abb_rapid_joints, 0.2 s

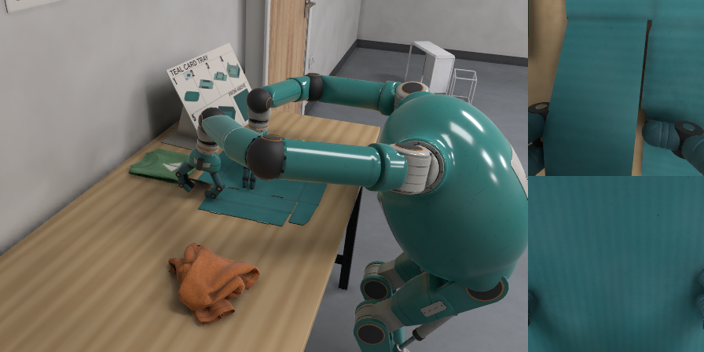R joints 114 38 -66 90 88 -97 -12, 518 1 816, 0 0 -100, 3 100 0, 126, tips 0 -76 145, 12 74 146, -12 74 147. L joints 122 61 -87 86 -89 75 -129, 640 174 816, 21 -1 -98, -98 2 -21, 37, tips 0 27 129, 12 -27 131, -12 -27 131. Torso joints 323. Base. Camera 134 1285 1548, 24 -84 -48, -96 -29 3
T_ROB_R: MoveAbsJ [114.5,38.1,-66.2,89.6,87.8,-97.1,-12.2], vmax, fine, tool0;
T_ROB_R: g_MoveTo 126.1;
T_ROB_R: Set_thumb [0.0,-75.5,145.2];
T_ROB_R: Set_index [11.5,74.2,146.5];
T_ROB_R: Set_middle [-11.5,74.3,146.8];
T_ROB_L: MoveAbsJ [122.3,61.0,-87.1,85.6,-89.0,75.0,-128.6], vmax, fine, tool0;
T_ROB_L: g_MoveTo 37.0;
T_ROB_L: Set_thumb [0.0,27.4,129.4];
T_ROB_L: Set_index [11.5,-26.8,130.6];
T_ROB_L: Set_middle [-11.5,-26.5,130.6];
Set_torso [322.6];
Set_base [0.0,0.0,0.0];

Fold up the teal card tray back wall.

T_ROB_R: MoveAbsJ [114.0,37.4,-67.0,89.0,87.3,-96.8,-12.4], vmax, fine, tool0;
T_ROB_R: g_MoveTo 117.7;
T_ROB_R: Set_thumb [0.0,-69.7,147.8];
T_ROB_R: Set_index [11.5,71.5,147.5];
T_ROB_R: Set_middle [-11.5,74.2,147.4];
T_ROB_L: MoveAbsJ [122.4,62.1,-87.1,88.0,-90.1,74.4,-127.1], vmax, fine, tool0;
T_ROB_L: g_MoveTo 36.9;
T_ROB_L: Set_thumb [0.0,27.3,129.5];
T_ROB_L: Set_index [11.5,-26.1,130.6];
T_ROB_L: Set_middle [-11.5,-26.8,130.7];
